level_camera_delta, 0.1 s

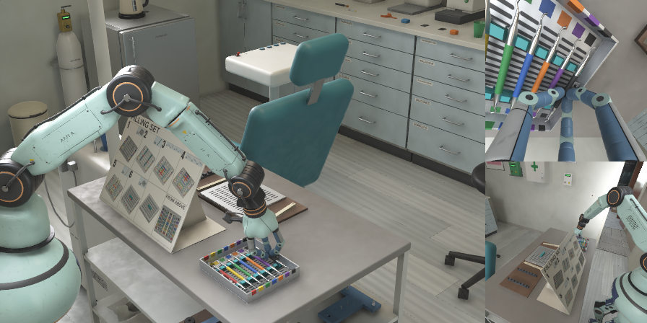R 38 981 1446, 21 96 17, 75 -27 60, 3, tips 0 -11 146, 7 5 145, -7 6 144. Base. Camera 1015, -1 44 90, 100 3 0

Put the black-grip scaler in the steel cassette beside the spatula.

R500500500500500500508t500497501i506502502m494502502 B500500500
